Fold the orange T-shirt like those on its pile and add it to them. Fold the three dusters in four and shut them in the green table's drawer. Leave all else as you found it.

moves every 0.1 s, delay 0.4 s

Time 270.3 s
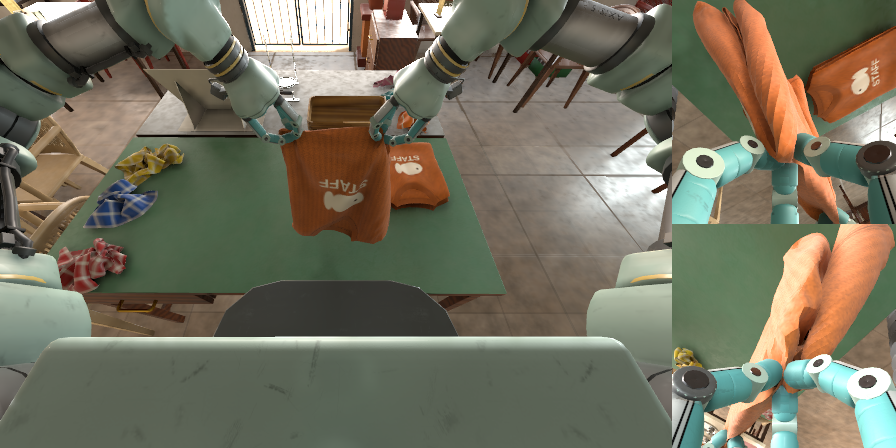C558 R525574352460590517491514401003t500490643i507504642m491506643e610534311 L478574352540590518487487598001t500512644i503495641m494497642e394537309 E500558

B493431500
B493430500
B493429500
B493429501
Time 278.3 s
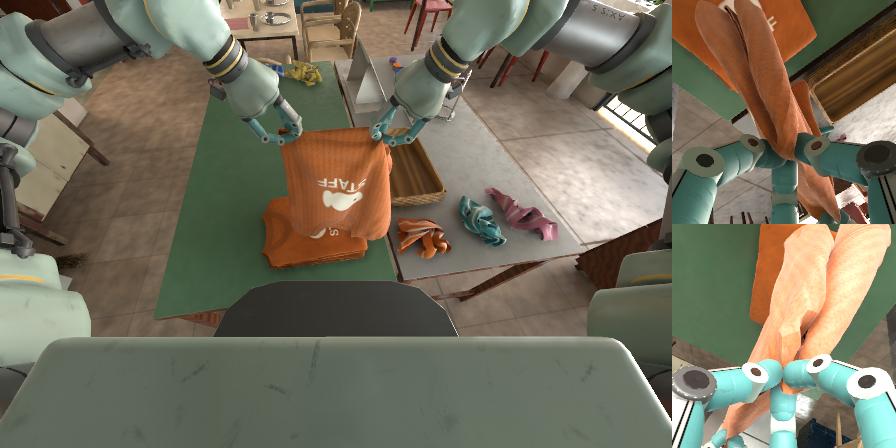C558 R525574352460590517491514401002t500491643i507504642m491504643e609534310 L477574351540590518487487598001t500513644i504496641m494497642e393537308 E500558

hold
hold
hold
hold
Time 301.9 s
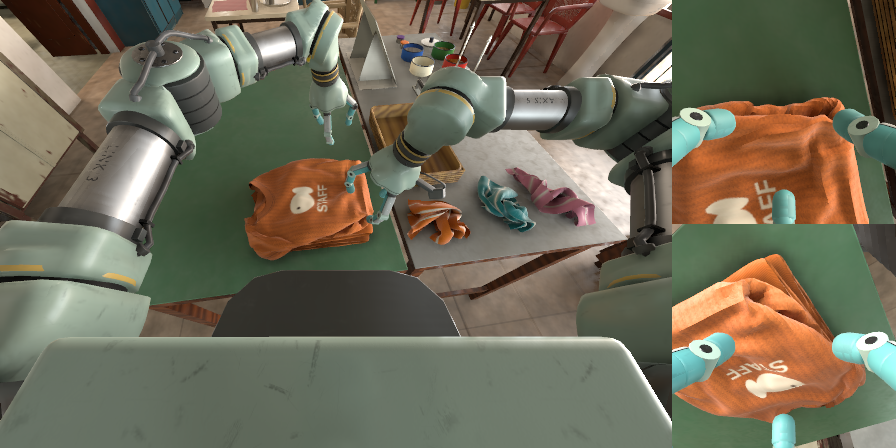C558 R518598329471595509421482441075t500454646i539523647m460523646e605541315 L496598395510597520591483537075t500546646i539477646m460477647e445539328 E500558

hold
L499498498
hold
hold
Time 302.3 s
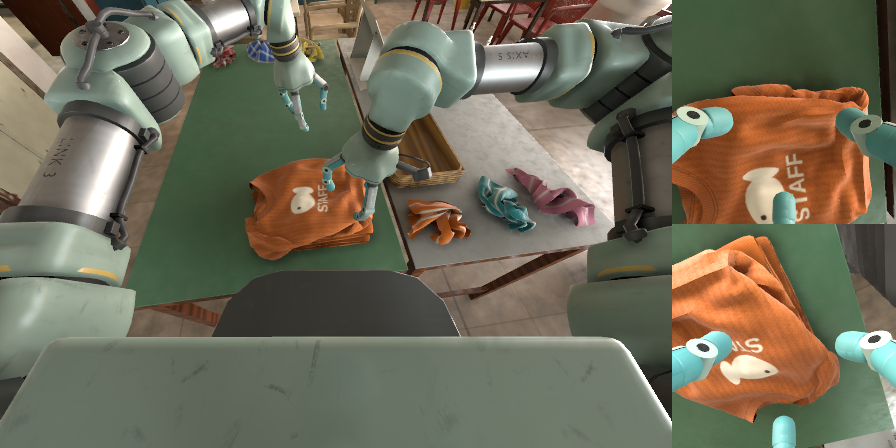C558 R509589325481598506428490432079t500452646i541524647m459524646e591531321 L479589395516598512587480546079t500548646i541476646m459476647e435535326 E500558

hold
R500499499 L499499498
R500499500 L499499498
R500499501 L499499498
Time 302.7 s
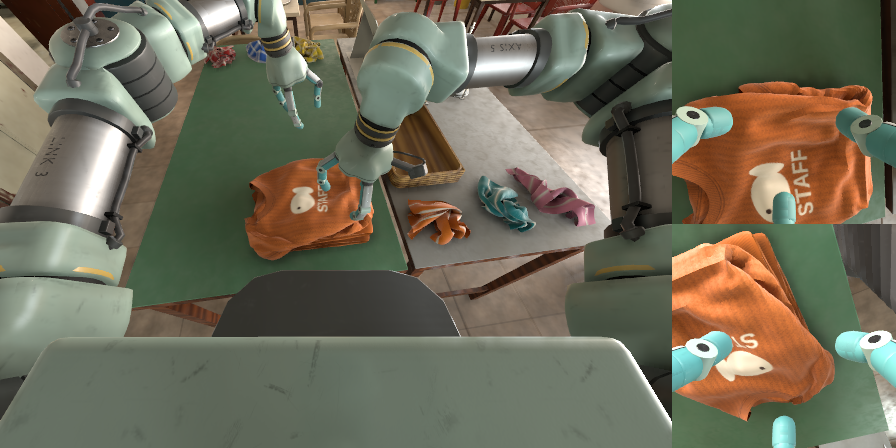C558 R508588324481598506429490431079t500452646i541524647m459524646e588530322 L477588396516598511586480546079t500548646i541476646m459476647e434534326 E500558

R499499501
hold
hold
R500499499
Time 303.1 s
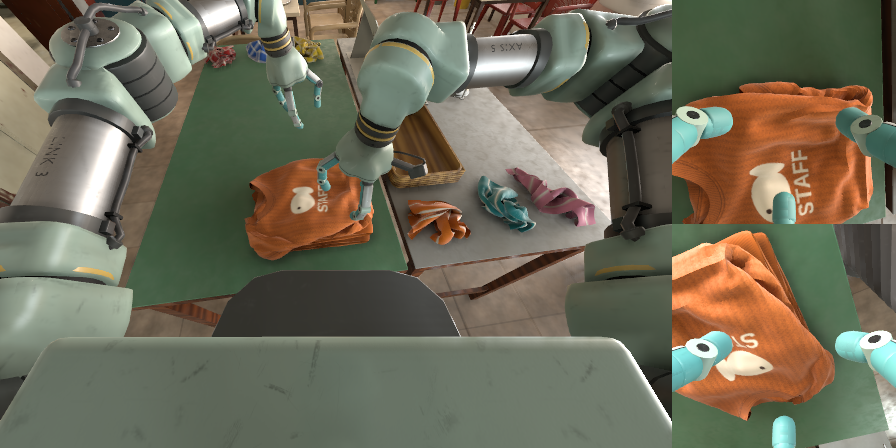C558 R508588324481598506429490431079t500452646i541524647m459524646e589530322 L477588396516598511586480546079t500548646i541476646m459476647e434534326 E500558

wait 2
R500499499 B499501499
B496504495
L499499497 B492508491
B489512486
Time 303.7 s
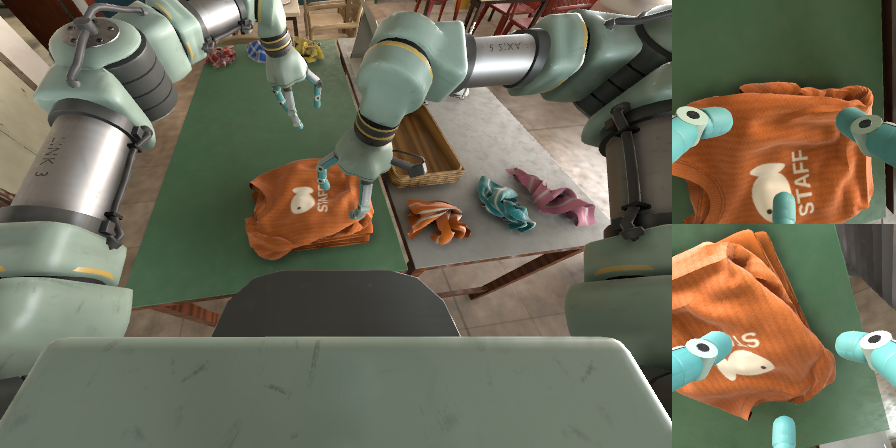C558 R508588325481598506428490431079t500452646i541524647m459524646e589530322 L477588396516598511586480546079t500548646i541476646m459476647e434534326 E500558

B485515482
B482519478
B478522474
B476526470
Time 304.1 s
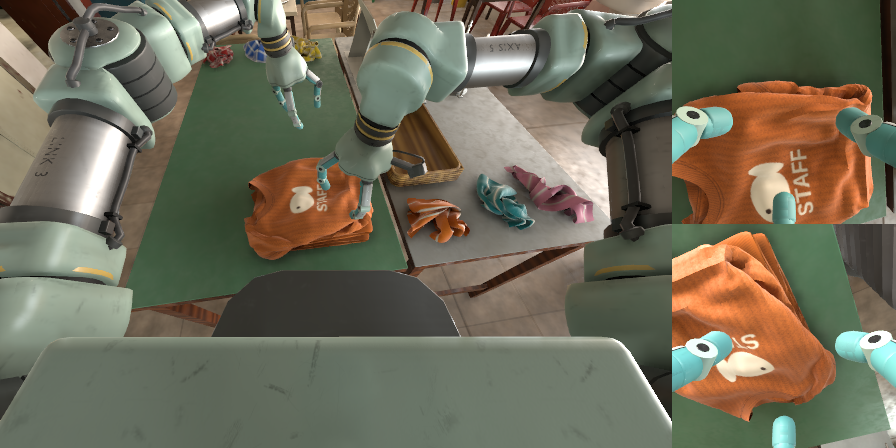C558 R507588325481598506429490431079t500452646i541524647m459524646e588530321 L476588395516598511586481546079t500548646i541476646m459476647e433534325 E500558

B472529466
B470533462
B467536458
B464539455
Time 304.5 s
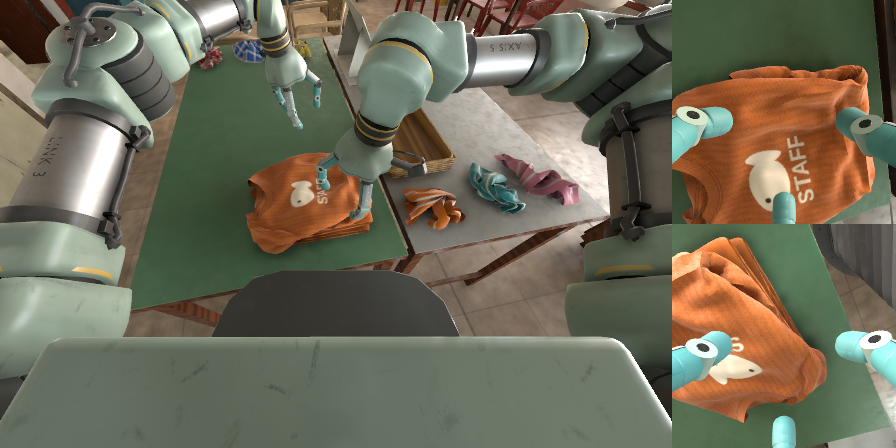C558 R508588325481598506429490431079t500452646i541524647m459524646e588530321 L476588395516598511586481546079t500548646i541476646m459476647e433534326 E500558

B461542452
B460545449
B458547446
B456549444
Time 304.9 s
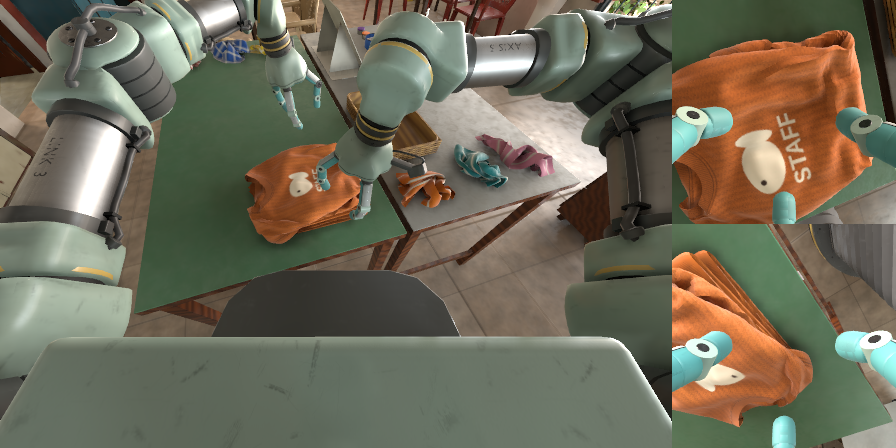C558 R507588325481598506429490431079t500452646i541524647m459524646e588530321 L476588395516598511586481546079t500548646i541476646m459476647e433534326 E500558

B454551442
B453553440
B451554438
B450555437
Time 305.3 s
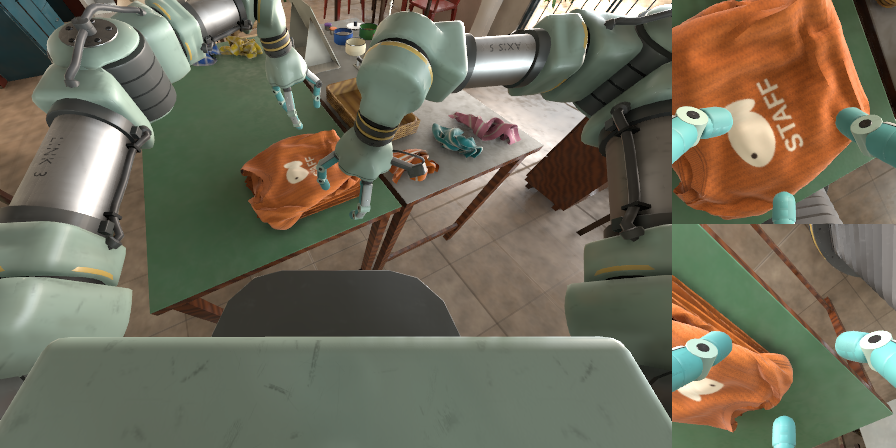C558 R507588325481598506429490431079t500452646i541524647m459524646e588530322 L476588395516598511586481546079t500548646i541476646m459476647e433534326 E500558

B450556436
B450558435
B449558434
B449558434
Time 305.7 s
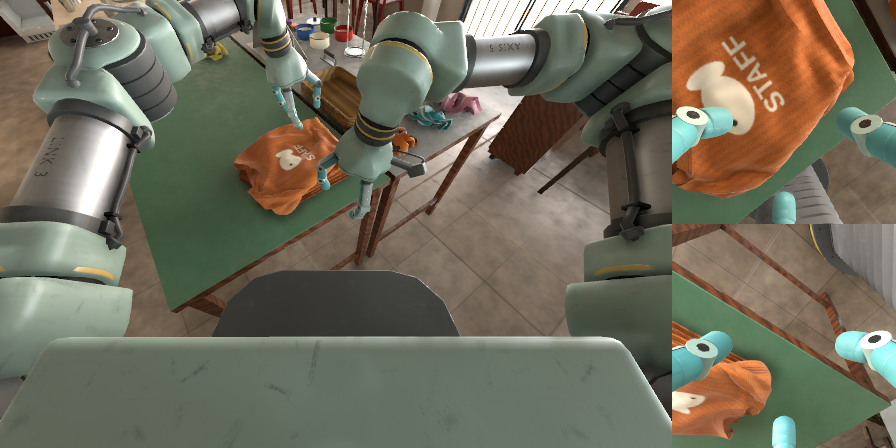C558 R507588325481598506429490431079t500452646i541524647m459524646e588530317 L476588395516598511586481546079t500548646i541476646m459476647e433534325 E500558

B449558435
B449557435
B450556436
B451555437
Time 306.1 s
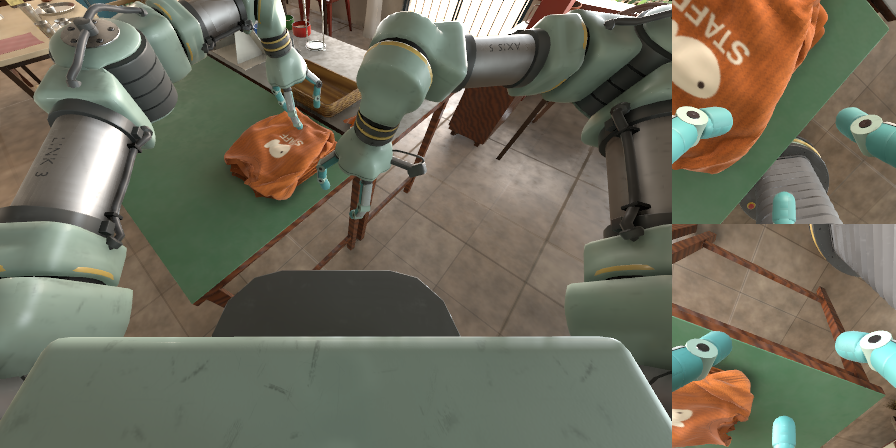C558 R507588325481598506428490431079t500452646i541524647m459524646e588530322 L476588396516598511587481546079t500548646i541476646m459476647e433534326 E500558

B452555438
B453553440
B454551442
B456549444
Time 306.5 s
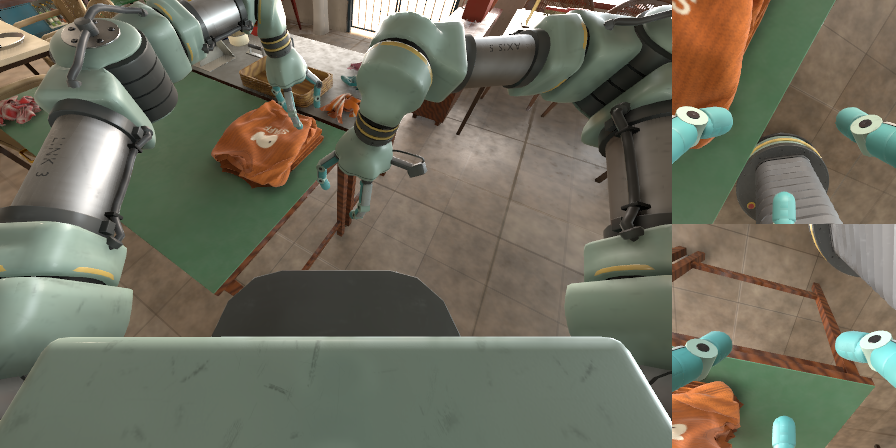C558 R508588325481598506429490431079t500452646i541524647m459524646e588530322 L476588396516598511586481546079t500548646i541476646m459476647e434534327 E500558

B458547446
B460544449
B462541452
B464539455
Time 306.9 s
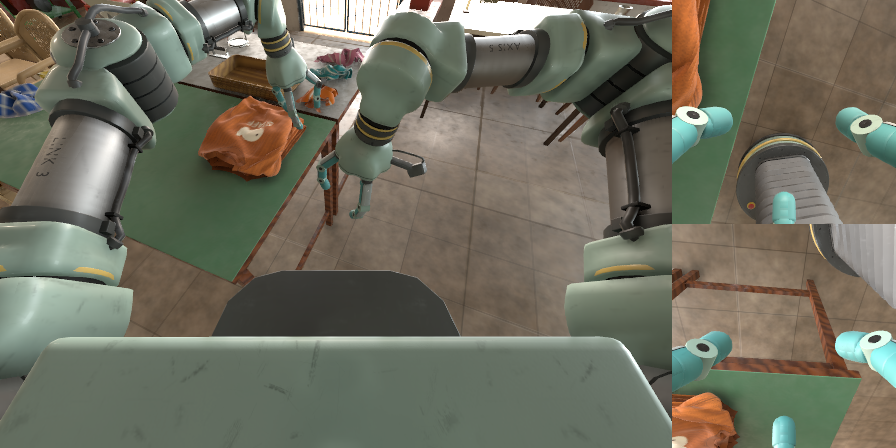C558 R508588325481598506428490431079t500452646i541524647m459524646e589530322 L477588396516598511586480546079t500548646i541476646m459476647e434534327 E500558

B466536459
B469533462
B473529466
B476526470
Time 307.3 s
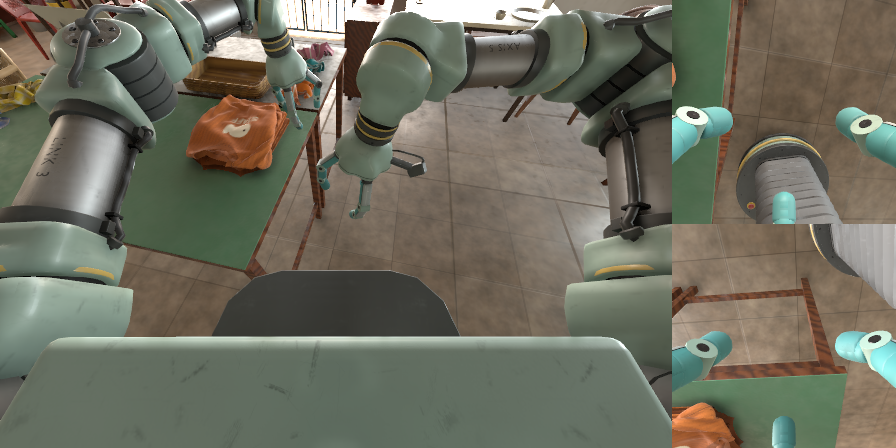C558 R508588325481598506428490431079t500452646i541524647m459524646e589530322 L477588396516598511586480546079t500548646i541476646m459476647e434534327 E500558

B479522474
B482519478
B486515482
B489511486
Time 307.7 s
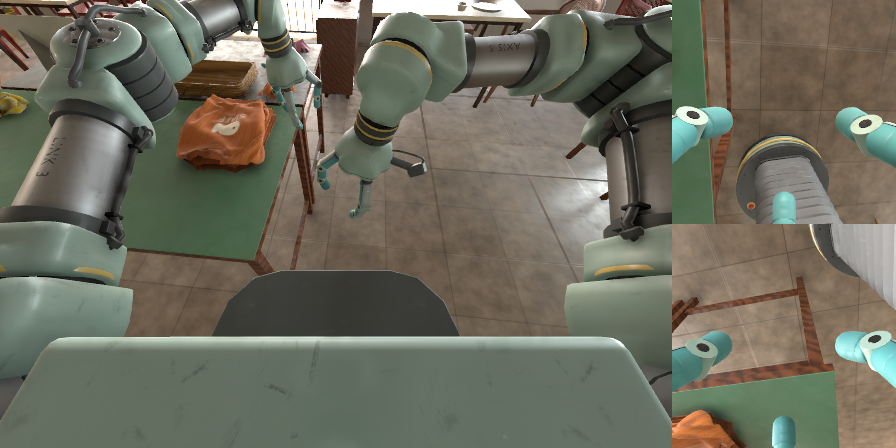C558 R508588325481598506428491431079t500452646i541524647m459524646e589530323 L477588396516598511586480546079t500548646i541476646m459476647e434534327 E500558

B492508491
B496504496
B499504499
B501509500
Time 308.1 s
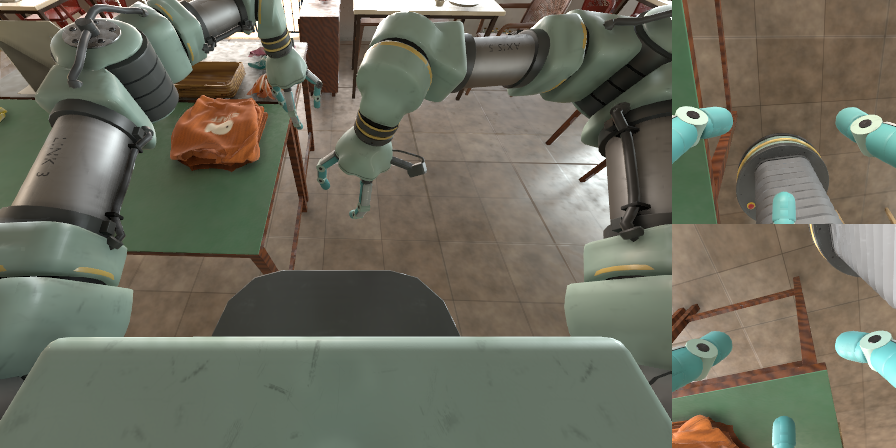C558 R508588325481598506428490431079t500452646i541524647m459524646e589530322 L477588396516598511586480546079t500548646i541476646m459476647e434534327 E500558

B501520499
B502530499
B502540500
B503548500
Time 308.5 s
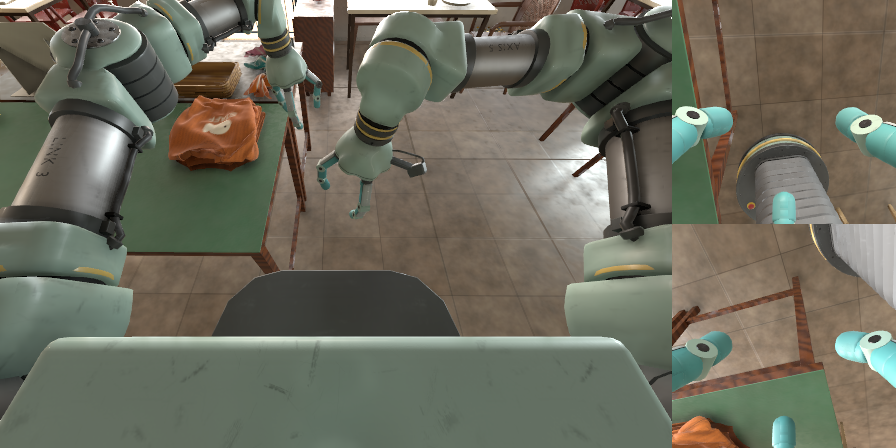C558 R508588325481598506428490431079t500452646i541524647m459524646e589530322 L477588396516598511586480546079t500548646i541476646m459476647e434534327 E500558

B503554499
B503559499
B503564499
B504566499
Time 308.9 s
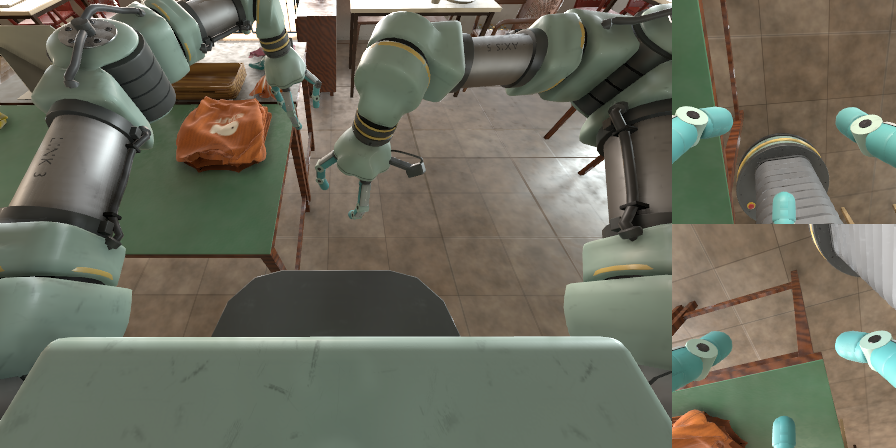C558 R506588325481598506429490431079t500452646i541524647m459524646e586530322 L475588395516598511586481546079t500548646i541476646m459476647e431534326 E500558

B504567499
B504566500
B504565499
B504561499
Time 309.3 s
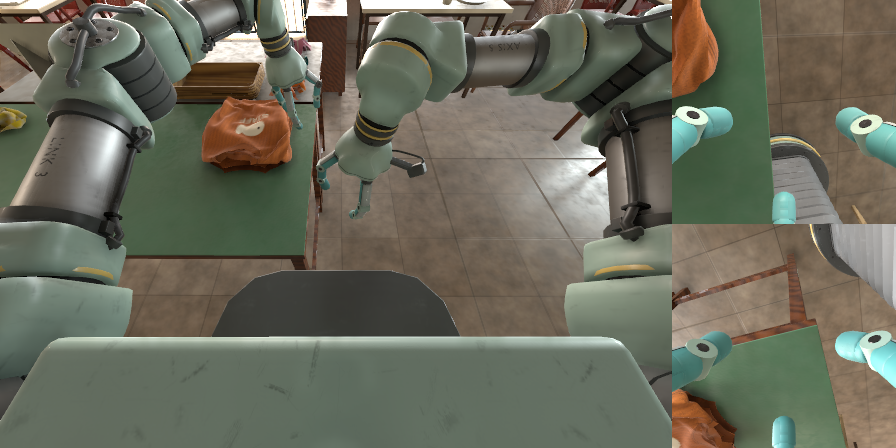C558 R507588325481598506429490431079t500452646i541524647m459524646e588530322 L476588395516598511586481546079t500548646i541476646m459476647e433534326 E500558

B503555499
B502548500
B502540500
B502531500
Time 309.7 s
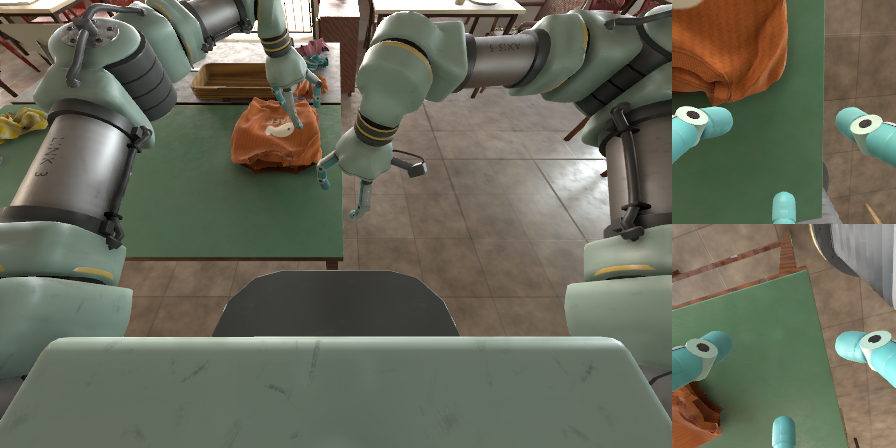C558 R508588325481598506428490431079t500452646i541524647m459524646e586530322 L477588396516598511586480546079t500548646i541476646m459476647e431534326 E500558

B501522500
R503499499500500500500 B501512500
B503507500
B509512500
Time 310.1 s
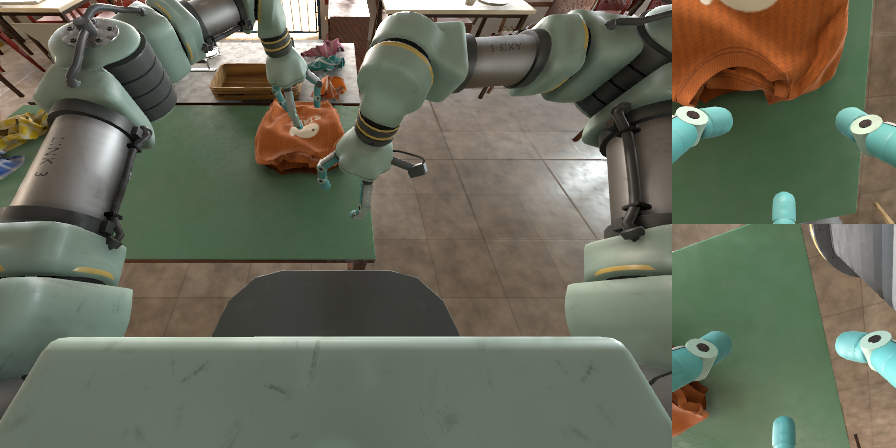C558 R508588325482598506428491431079t500452646i541524647m459524646e590530322 L477588395517598511586480546079t500548646i541476646m459476647e435534326 E500558

B517524499
B525537499
L490503503499499499500 B530545500
B533549501
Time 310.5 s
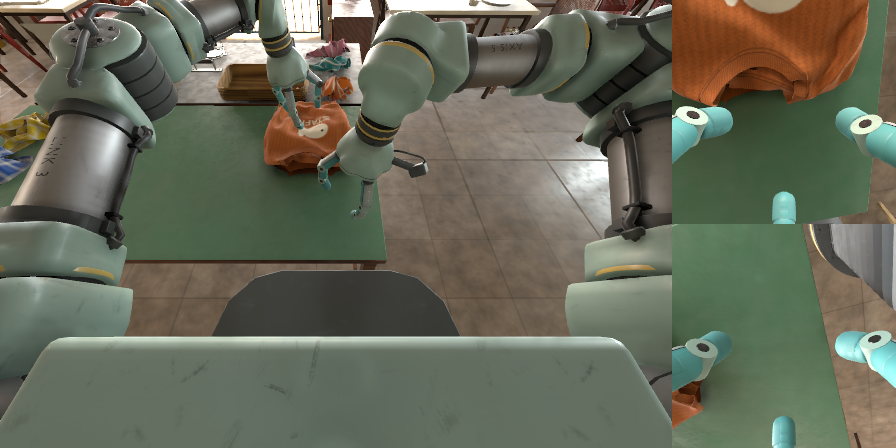C558 R508588325482598506428491431079t500452646i541524647m459524646e590530322 L477588396516598511586480546079t500548646i541476646m459476647e435534326 E500558

B532547501
L505496495 B527540500
B519529500
B511515500
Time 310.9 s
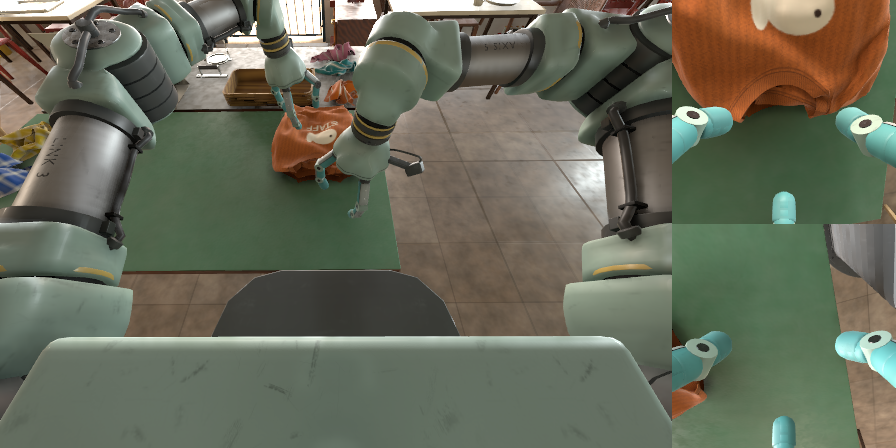C558 R506588326481598506429490431079t500452646i541524647m459524646e585530323 L475588396516598511586481546079t500548646i541476646m459476647e432535327 E500558

hold
hold
hold
hold
